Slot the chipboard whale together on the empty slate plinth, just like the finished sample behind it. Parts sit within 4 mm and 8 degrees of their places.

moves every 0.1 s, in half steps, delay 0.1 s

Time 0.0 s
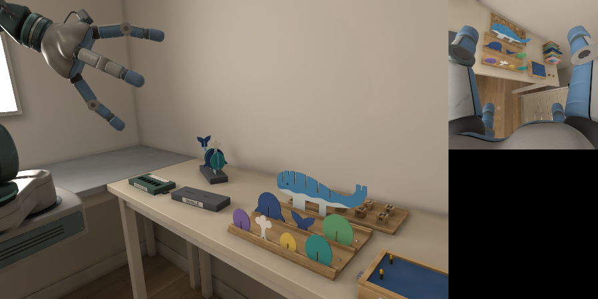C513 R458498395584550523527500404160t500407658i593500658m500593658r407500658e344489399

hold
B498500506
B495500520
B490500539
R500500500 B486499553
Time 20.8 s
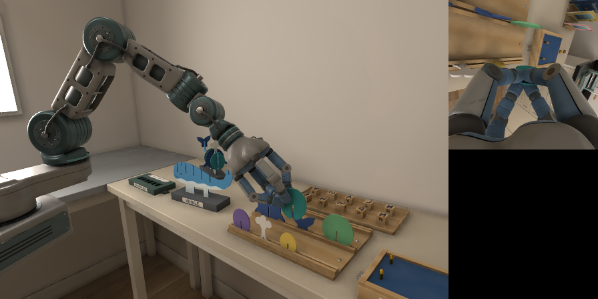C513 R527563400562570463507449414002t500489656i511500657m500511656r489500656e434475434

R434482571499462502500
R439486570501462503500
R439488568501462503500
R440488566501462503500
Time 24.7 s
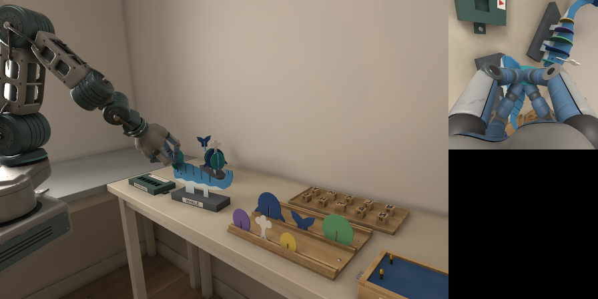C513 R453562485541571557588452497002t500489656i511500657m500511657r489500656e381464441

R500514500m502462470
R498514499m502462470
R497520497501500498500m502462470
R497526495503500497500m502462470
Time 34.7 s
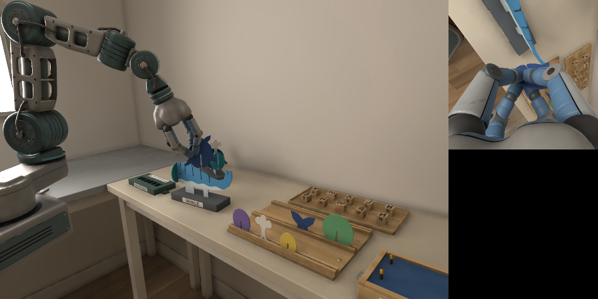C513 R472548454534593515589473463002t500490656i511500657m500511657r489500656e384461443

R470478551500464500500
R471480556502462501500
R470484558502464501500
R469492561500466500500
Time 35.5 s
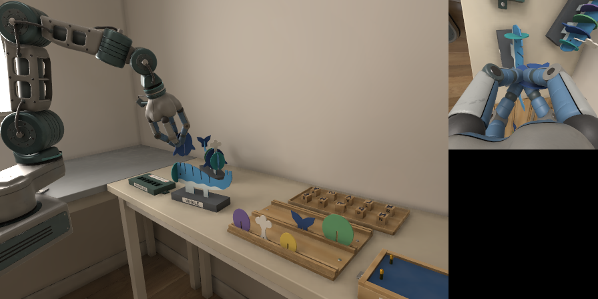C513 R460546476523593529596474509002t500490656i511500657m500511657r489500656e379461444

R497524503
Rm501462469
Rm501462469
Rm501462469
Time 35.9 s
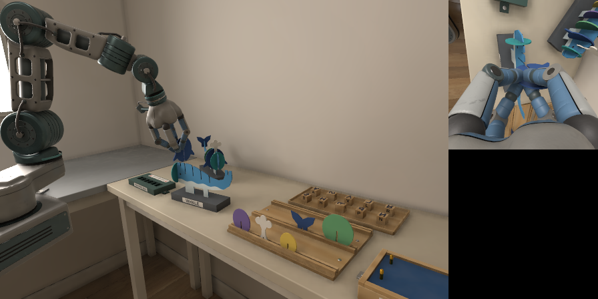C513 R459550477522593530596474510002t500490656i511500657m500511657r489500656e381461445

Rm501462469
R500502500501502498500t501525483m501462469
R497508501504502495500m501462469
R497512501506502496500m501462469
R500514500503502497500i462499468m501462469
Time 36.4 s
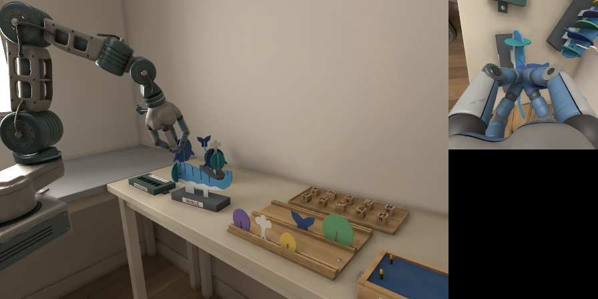C513 R459551477524592531596472509002t500490656i511500657m500511657r489500656e380461445

R501518498m501462469r534499473
R500520500m501462469r534499473
R500522500i462499468m502462469r534499473
R500524500i462499468m502462469r534499473
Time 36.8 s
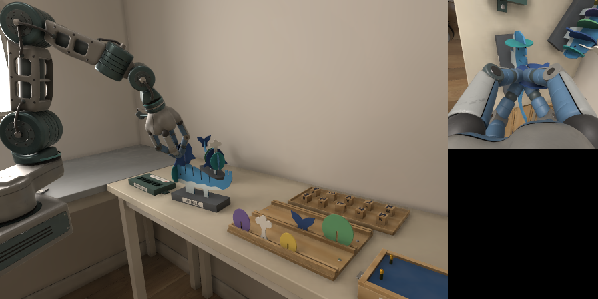C513 R459555477525591532595471508002t500490656i511500657m500511657r489500656e381461445

R500524500t501525483i462499468m502462469r534499473
R498524499t501525483i462499468m502462469r534499473
R500520500t501525483i462499468m502462469r534499473e506508502
R500516500t501525483i462499468m502462469r534499473
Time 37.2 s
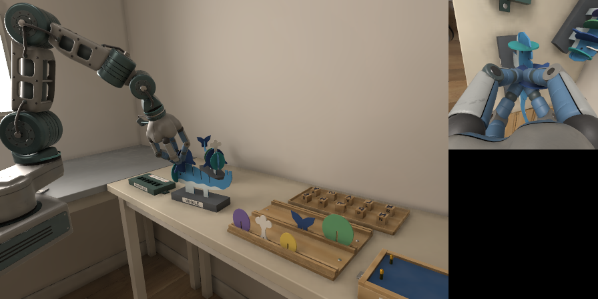C513 R459561477525591532595471508002t500490656i511500657m500511657r489500656e384462445

R498514499t501525483i462499468m502462469r534499473
R500512500t501525483i462499468m502462469r534499473
R500514500t501525483i462499468m502462469r534499473
R500518500t501525483i462499468m502462469r534499473
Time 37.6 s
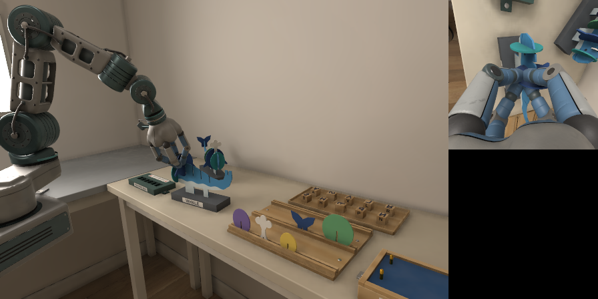C513 R459564477525591532595471508002t500490656i511500657m500511657r489500656e385463445

R501522498t501525483i462499468m502462469r534499473
R501524498t501525483i462499468m502462469r534499473
R500524500t501525483i462499468m502462469r534499473
R500522500t501525483i462499468m502462469r534499473
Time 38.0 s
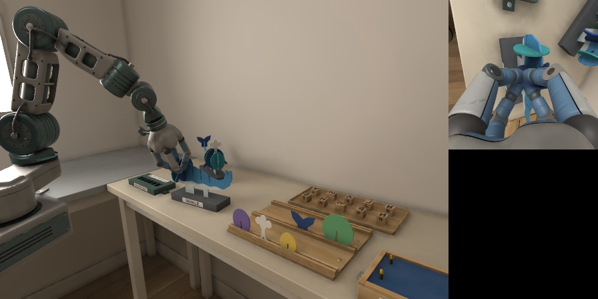C513 R459569477525591532595471508002t500490656i511500657m500511657r489500656e388464445

R500518500t501525483i462499468m502462469r534499473
R500512500t501525483i462499468m502462469r534499473
R500506500t501525483i462499468m502462469r534499473
Rt501525483i462499468m502462469r534499473
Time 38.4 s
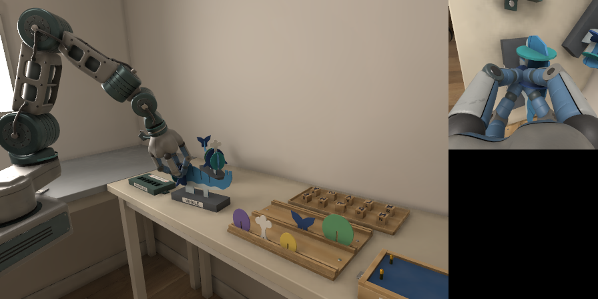C513 R459572477525591532595471508002t500490656i511500657m500511657r489500656e390465446

Rt501525483i462499468m502462469r534499473
Rt501525483i462499468m502462469r534499473
Rt501525483i462499468m502462469r534499473
Rt500513492i479499486m501479486r519499488
R498500499t500501500i501500500m500499500r499500500
Rt500498500i502500500m500502500r498500500
R499500497t500496500i504500500m500504500r496500500
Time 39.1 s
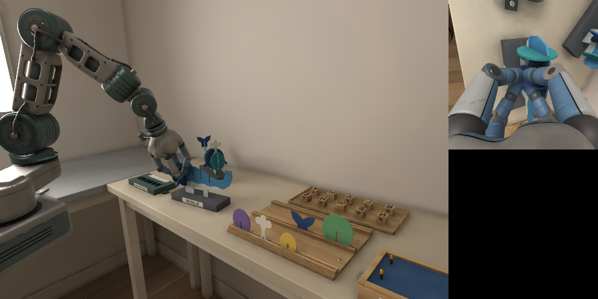C513 R459572477525591532595471508005t500488657i512500657m500512658r487500656e390465446

R499502497t500491499i509500499m500510499r491500500
R497500497t500489500i510500500m500511499r489500501
R496496494t500493501m500507500r493500501
R492490491i503500501r498500501
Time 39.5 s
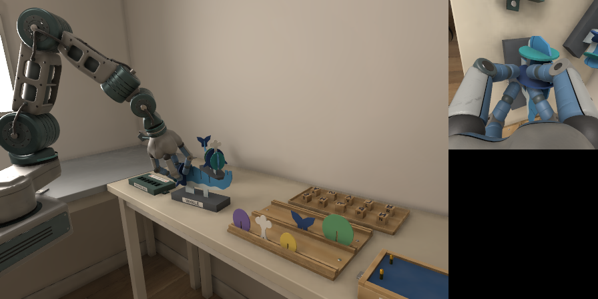C513 R458572476525591532595471508025t500478657i521500657m500522657r478500657e390465445

R488482485m500500501
R482474477t500501500m500499500
R487472468500506500500
R501476460501514498500
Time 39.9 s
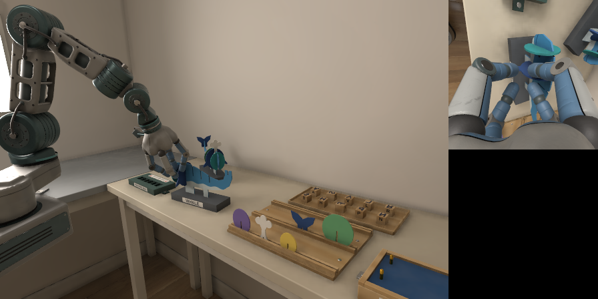C513 R455568472525591532595471507027t500477658i523500658m500523658r477500657e385463444

R518484453500522494500
R532492448501530492500
R542496449499536489500
R546500452499536489500
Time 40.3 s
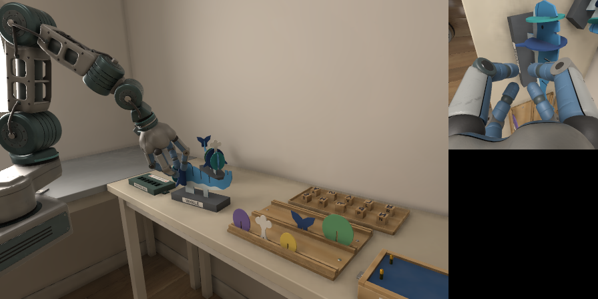C513 R460565462535590527594466489026t500478658i523500658m500523657r477500657e381462443

R544502458501536490500
R541504459501536490500
R540504463499536489500
R539502465499536489500
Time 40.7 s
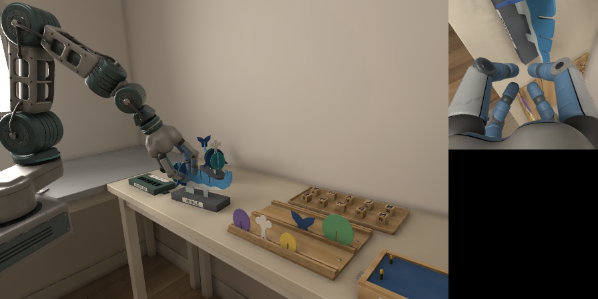C513 R470565452548586516585460465026t500478658i523500658m500523657r477500657e384462442

R539502465499534489500
R539502465499534489500
R537504466499536489500
R537504466501536490500
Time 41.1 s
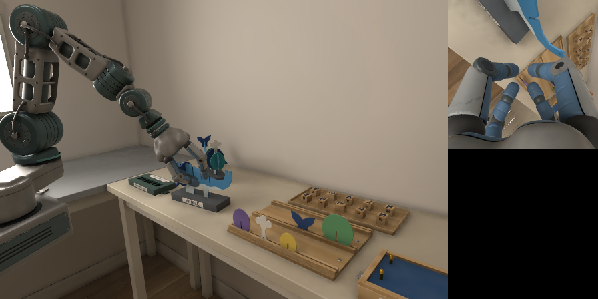C513 R479566444556582502569454444026t500478658i523500658m500523657r477500657e388463443

R539502467501536490500
R539502465499536489500
R539504467499536489500
R539504467499536489500
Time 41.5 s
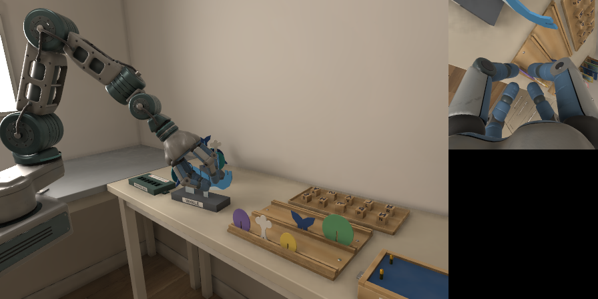C513 R487566436561578487548450428026t500478658i523500658m500523657r477500657e394466445

R539504465499536489500
R540502463499534489500e538524513
R542504463499534489500e540528513
R542506461501536490500
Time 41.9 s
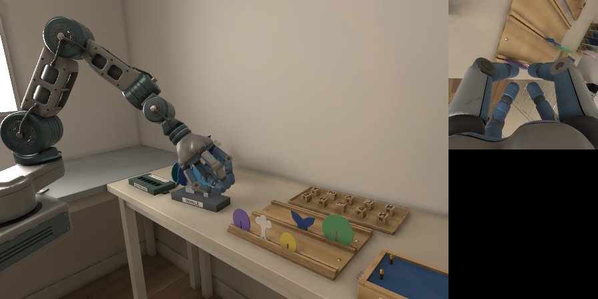C513 R496567427561574470524448418026t500478658i523500658m500523657r477500657e403470447

R547508459501536490500
R551508456499536489500
R548512457499534489500
R548520457499530489500
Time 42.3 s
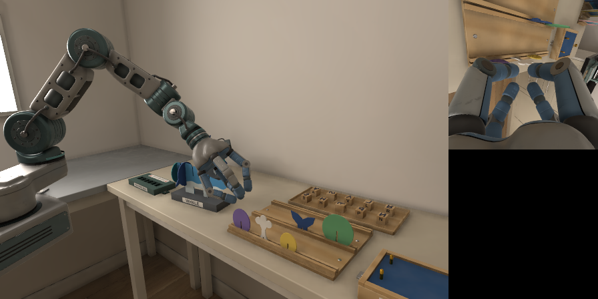C513 R507569418556569455496447415026t500478658i523500658m500523657r477500657e415477450

R542524463500522494500
R527528475499510497500
R513522487
R503510497501500498500
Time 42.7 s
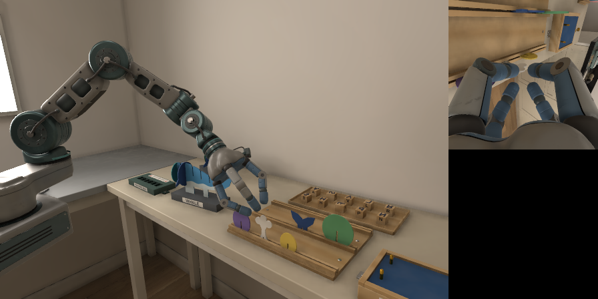C513 R514574411552567447483447417026t500478658i523500658m500523657r477500657e427485450

hold
hold
hold
R504512495
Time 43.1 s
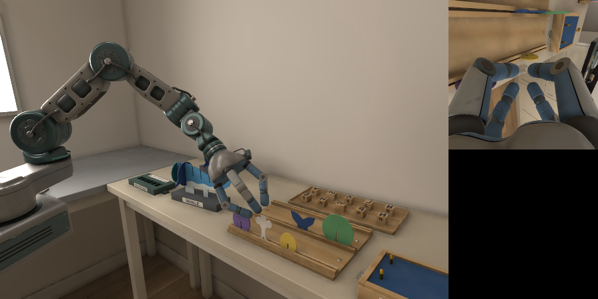C513 R514575411552567447483448416026t500478658i523500658m500523657r477500657e428485450

R510524489497500501500
R513528487
R512524489
R507516492
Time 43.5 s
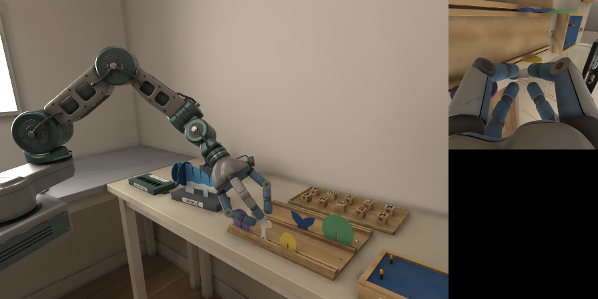C513 R516579409552567447483447417026t500478658i523500658m500523657r477500657e431488449

R504510495
R503504499
hold
hold
hold
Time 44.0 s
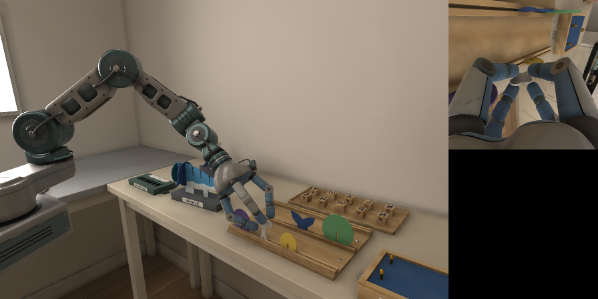C513 R517581408552567447483447417026t500478658i523500658m500523657r477500657e433490448

Rt500505500i495500500m500495500r505500500
hold
Rt500505500i494500500m500495500r505500500
Rt500505500i494500500m500495500r505500500
Rt500505500i494500500m500495500r505500500
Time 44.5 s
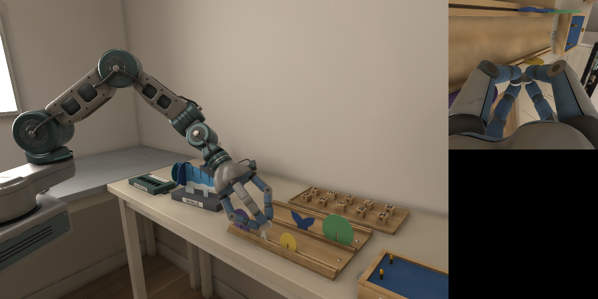C513 R517581408552567447483447417015t500483658i517500658m500517657r482500658e433490448

Rt500505500i494500500m500495500r505500500
Rt500501500i494500500m500495500r505500500
Rt500505497i492500496m500492496r508500496
Rt500516490i477500484m500477485r523500485
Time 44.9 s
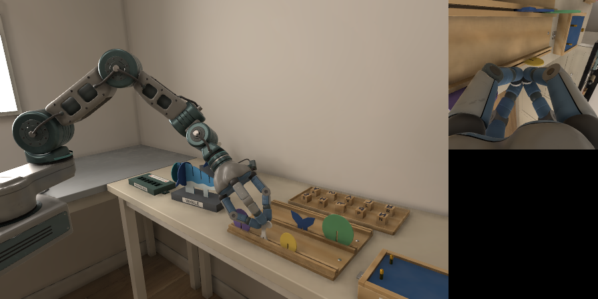C513 R517581408552567447483447417009t500487658i513500659m500514659r486500658e433490448

Rt500525483i465500471m500465472r535500473
R500496500t500526482i462500468m500463469r537500470
R500488500i463500470m500464471r536500471
R500478500
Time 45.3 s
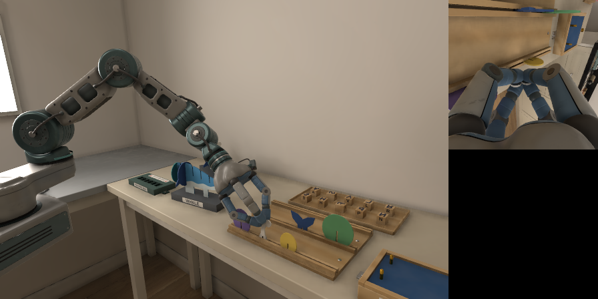C513 R517581408552567447483447417002t500490656i510500656m500511656r489500656e433490448

R500468500
R497456503500494500500
R491446509500486500500
R478444522500478500500
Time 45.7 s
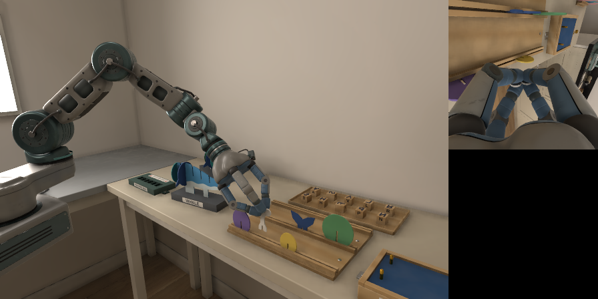C513 R517573408554567448486447416002t500490656i510500656m500511656r489500656e430486448

R469446536500472500500
R461452548500466500500
R454460554502464501500
R454470556502462501500
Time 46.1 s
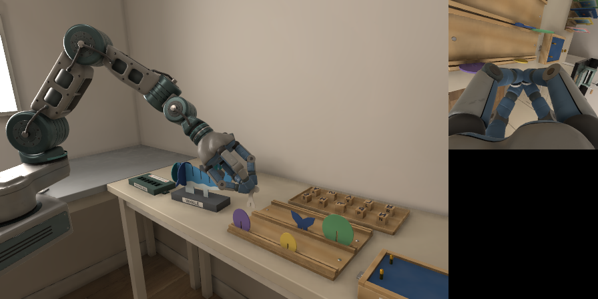C513 R510562417564567462505447415002t500490656i510500656m500511656r489500656e415475447

R456476555500462500500t500524484
R457480553500462500500
R458484551499462502500
R458486551501462503500
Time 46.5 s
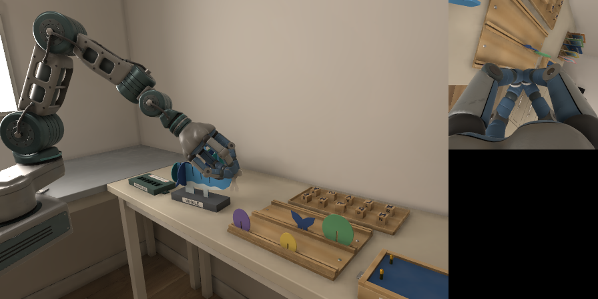C513 R500556430572567482528447420002t500490656i510500656m500511656r489500656e400467445

R460486550502462501500
R460486550500462500500
R460488550500462500500
R460488550502462501500
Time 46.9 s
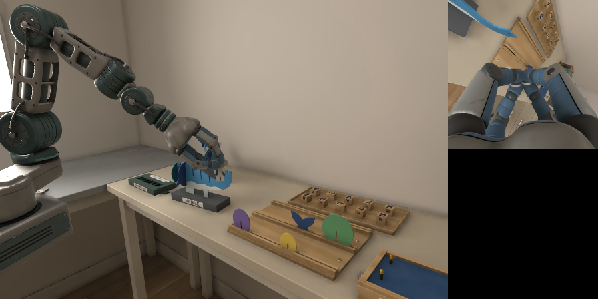C513 R491553442574567502550447431002t500490656i510500656m500511656r489500656e389464443

R460486550501462503500
R462486551499462502500
R462488551500462500500
R459488552502462501500
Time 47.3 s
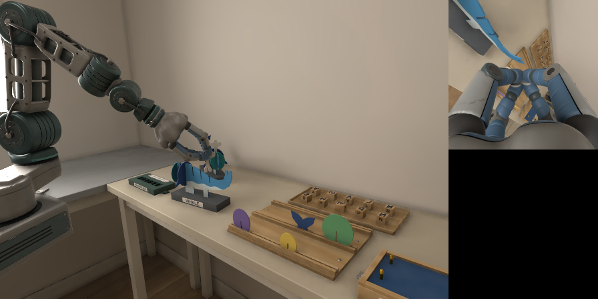C513 R482550453571567523567447448002t500490656i510500656m500511656r489500656e382462441

R459486554502462501500
R458484556500460500500
R455486559499460502500e487502494
R454488563501462503500e487504494
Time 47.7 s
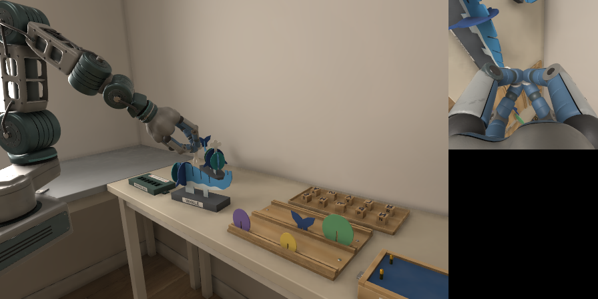C513 R473547466561567542579447469002t500490656i510500656m500511656r489500656e378461441

R451490566502464501500
R454498563500466500500
R458508558500472500500
R467516542502482501500
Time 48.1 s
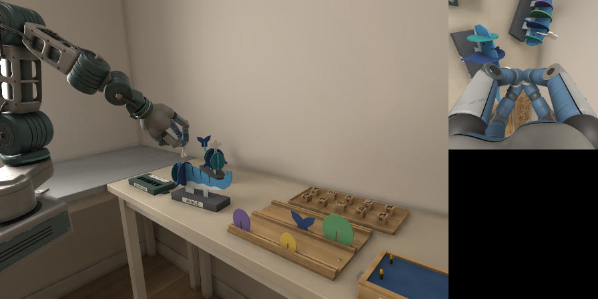C513 R462546480548567557584447491002t500490656i510500656m500511656r489500656e375462440

R484524522
R495520509
hold
R498502499
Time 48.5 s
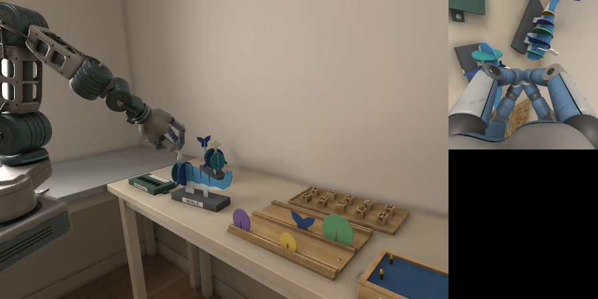C513 R458550485545567560585447495002t500490656i510500656m500511656r489500656e377462441

hold
hold
R501506498499500497500
R503512499499500496500t500523485i463499470r536499471
R503514499
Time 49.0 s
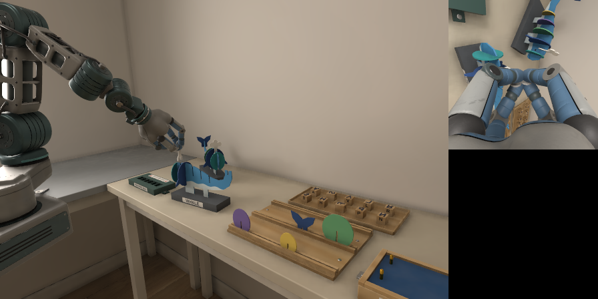C513 R458550484545566560585447495002t500490656i510500656m500511656r489500656e377462440

R501514498i463499470m501464471r536499471
R500514500i463499470m501464471r536499471
R500512500i463499469m501464471r536499471
R500512500i463499469m501464471r536499471
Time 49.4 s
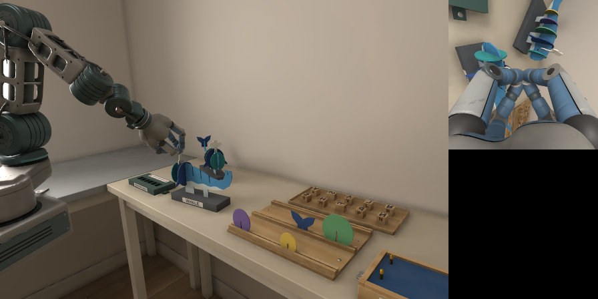C513 R459553484546566560584446495003t500489656i510500656m500511656r489500656e379463440

R500512500i463499470m501464471r536499471
R500512500i463499470m501464471r536499471
R500512500i463499469m501464471r536499471
R500512500i463499469m501464471r536499471
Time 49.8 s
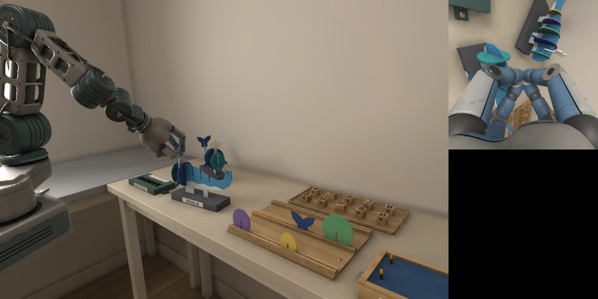C513 R459556484546566560584446495003t500489656i510500656m500511656r489500656e381464440

R500510500i463499469m501464471r536499471
R500508500i463499469m501464471r536499471
R500506500i463499469m501464471r536499471
R500504500i463499469m501464471r536499471
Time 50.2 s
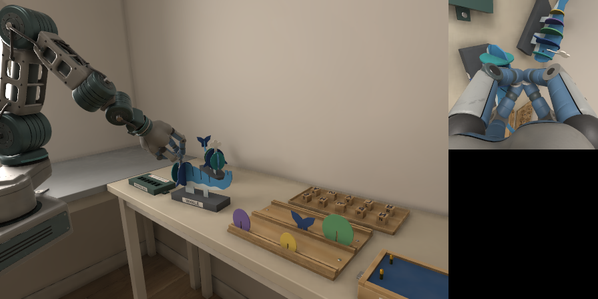C513 R459558484546566560584446495003t500489656i510500656m500511656r489500656e383464440

Ri463499469m501464471r536499471
Ri463499469m501464471r536498471
Ri463498469m501464471r536498471
Rt500518489i471499478m501472479r528499479
Rt500506497i489499494m500490494r510499494
Rt500499500i501500500m500501500r499500500
Rt500497500i503500500m500503500r497500500
Rt500496500i504500500m500504500r496500500
Rt500490500i510500500m500509500r491500500
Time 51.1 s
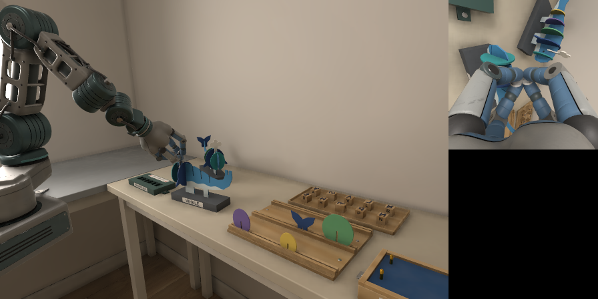C513 R459559484546566560584446495010t500486656i514500657m500515657r486500657e383464440

R500500500t500489501i511500500m500510500r490500500
Rt500494501i507500500m500506501r493500501
R499498497t500499501i502500501r498500501
R496492494
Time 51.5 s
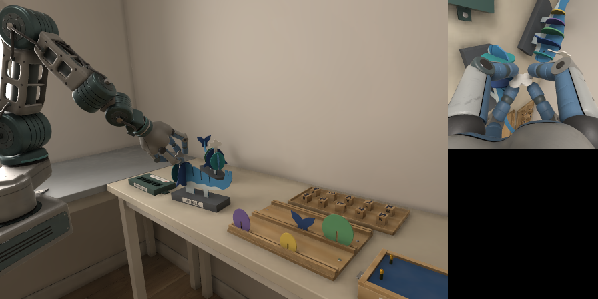C513 R458559484546566560584446495028t500476657i523500657m500523657r477500657e383464440

R492484491i499500500m500499500
R486474485
R487466477
R494470466499506502500
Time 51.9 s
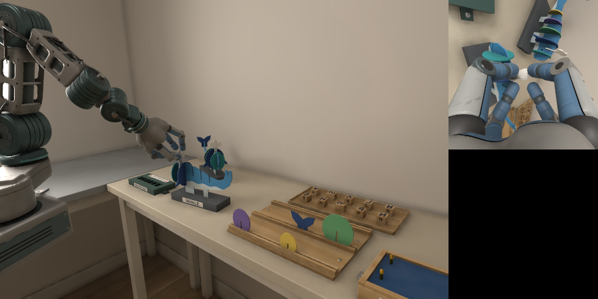C513 R456554481546566559584446495026t500477658i522500657m500523658r477500658e379463439

R510482457499516502500
R529496444501526504500
R544506432500532506500
R549514430500536506500
